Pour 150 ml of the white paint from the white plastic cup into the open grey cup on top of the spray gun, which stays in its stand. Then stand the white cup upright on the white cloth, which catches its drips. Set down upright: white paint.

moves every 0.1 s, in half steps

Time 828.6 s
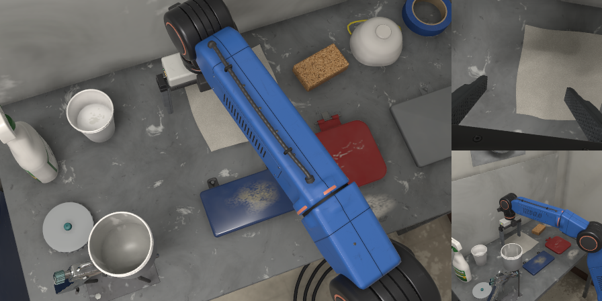C572 R493755365500600500594500534128

R499496498
R496496495503498501500
R488498492508494503500
R476500487516490506500
R464504479522486510500
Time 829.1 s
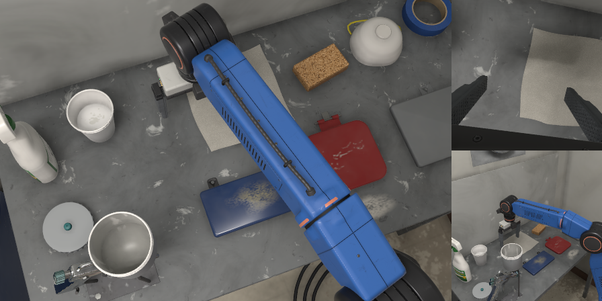C572 R489756363497600508592500539128

R458504475526482512500
R453504475526480512500
R453504475526482514500
R453502475527482516500
R453502475525480517500
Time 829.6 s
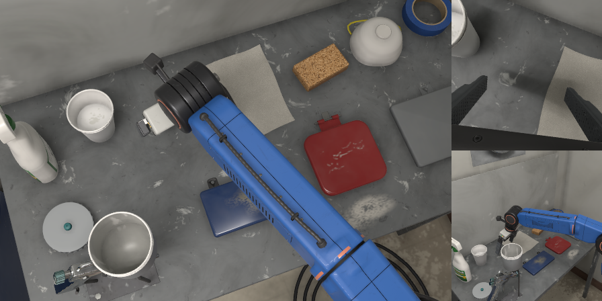C572 R476758356481594529583500555128

R451502474524480518500
R451502474524482520500
R451502474524482520500
R449502475523482520500
R445502477523482522500
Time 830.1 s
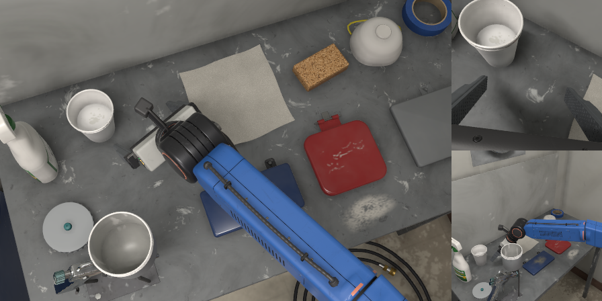C572 R462760350459581543573500569128

R446504479522482523500
R446504479522484523500
R453502484518488520500
R466500489513490514500
R481498493506494508500
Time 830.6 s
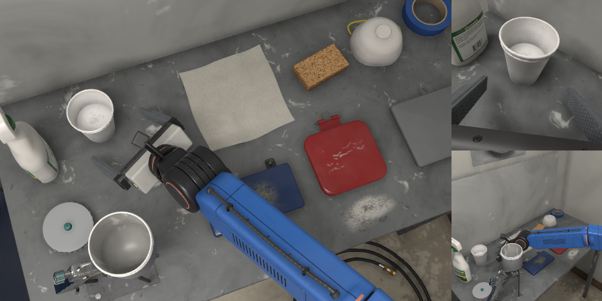C572 R450762346442565549564499577128

R494498496503498505500
hold
hold
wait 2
R501494497
R501492497
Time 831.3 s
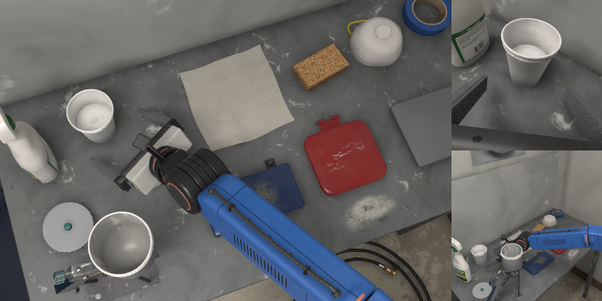C572 R450762346441564549564500577128

R501492497
hold
hold
hold
R486504509
R471512522500500500497
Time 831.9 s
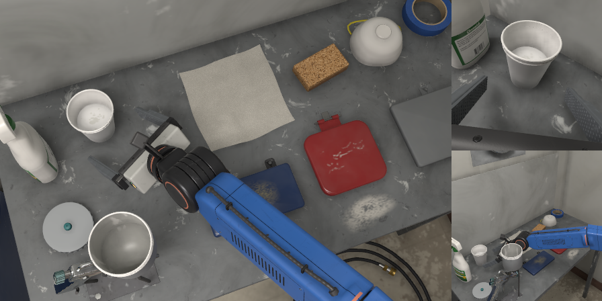C572 R448762347441564549564500577128

R456520533
R450520539
R451518538
R458512533500500500497
R468504526
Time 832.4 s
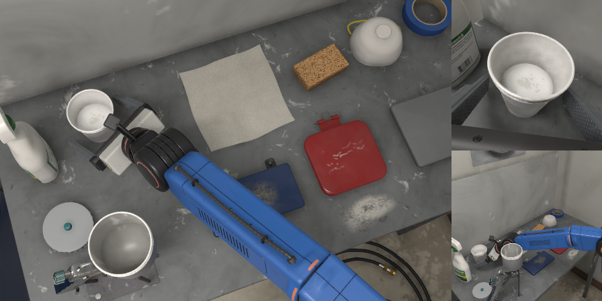C572 R435768357441565548564500577122

R479500516503500501497
R491496509
R498496501500500500497
hold
R501496497500500500497
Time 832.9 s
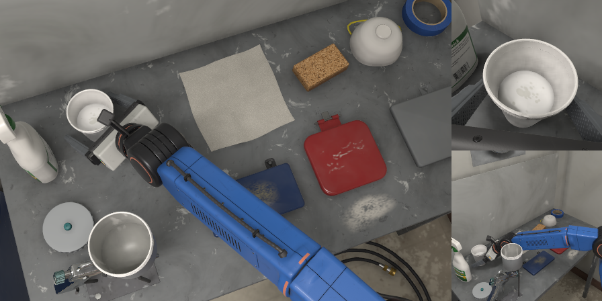C572 R433768359441564549564500577113

hold
R500496500501500502497
hold
R502496499500500500497
hold
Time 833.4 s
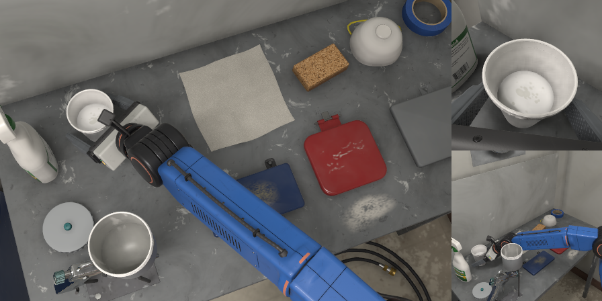C572 R433768359441564549563500577107

R501496497500500500497
hold
R501496497500500500497
hold
R500496500500500500497
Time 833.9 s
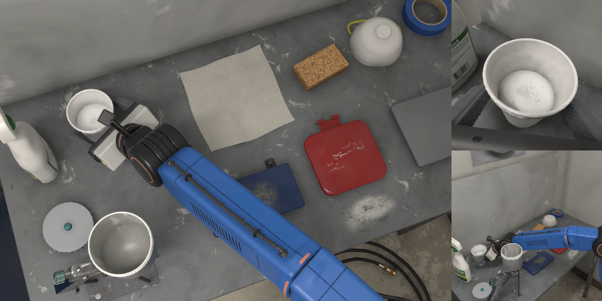C572 R433768359441564549564500577098

hold
R501496497500500500497
R501494497
R501494497500500500497
hold
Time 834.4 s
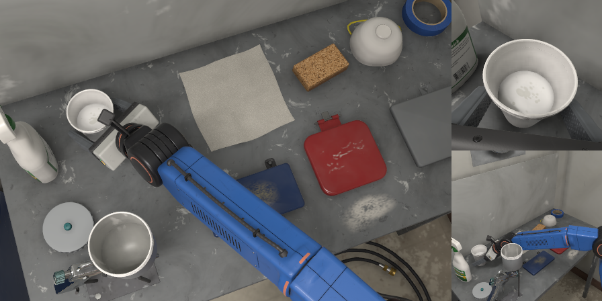C572 R433768359441564548564500577092

R502496499500500500497
hold
R500496500502500499497
R499496498
R501496497500500500497
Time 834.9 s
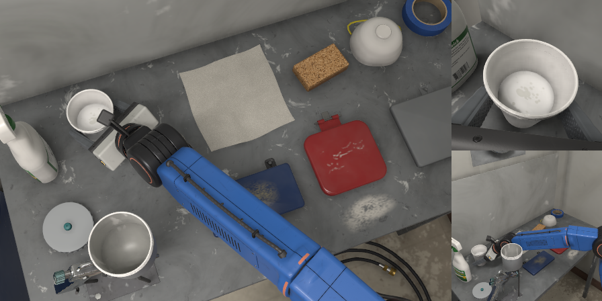C572 R433768359441564549563500577083

hold
R502496499500500500497
hold
R499496498500500500497
hold
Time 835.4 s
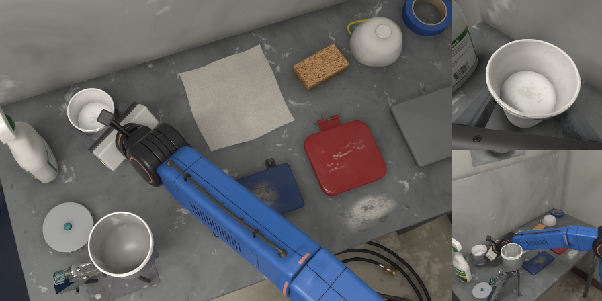C572 R433768359441564549563500577077

R499496498501500502497
R502496499
R502496499500500500497
hold
R501496497500500500497
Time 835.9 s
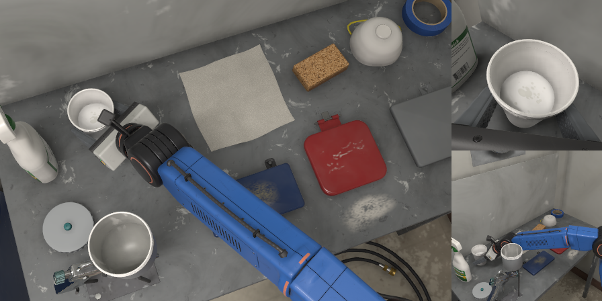C572 R433768359441564549563500577075

hold
hold
R501486497500500500497
R503472497
R510452489500496500500
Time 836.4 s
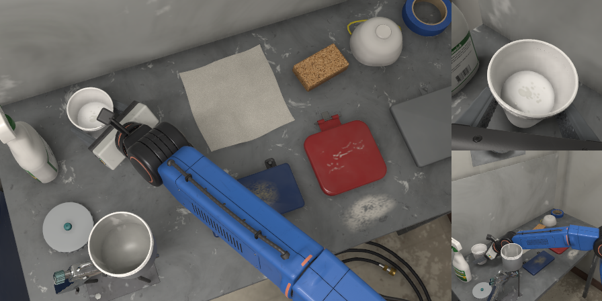C572 R434765358441564548563500578074

R517436479500494500500
R529420467500492500500
R537412456502488499500
R544410451501484497500
R546410448501482497500
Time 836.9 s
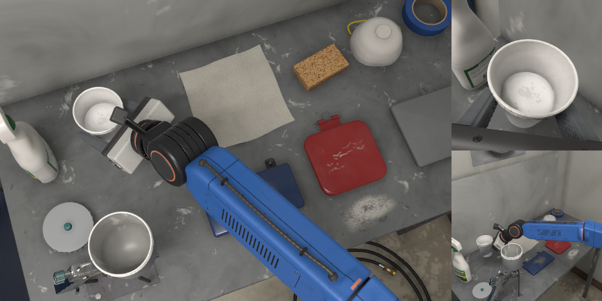C572 R443744348436565542554499584074

R548410447502482495500
R550410446505482491500
R550414446507482490500
R551416443508482488500
R552420441510482484500
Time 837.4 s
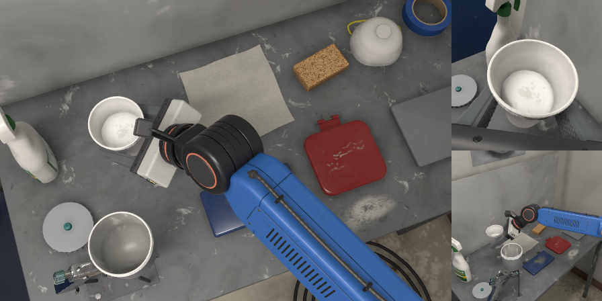C572 R457721333436568535538489592074

R551418439514482483500
R552420436515482480500
R549422434517482479500
R545426431519482480500
R541432431519484480500
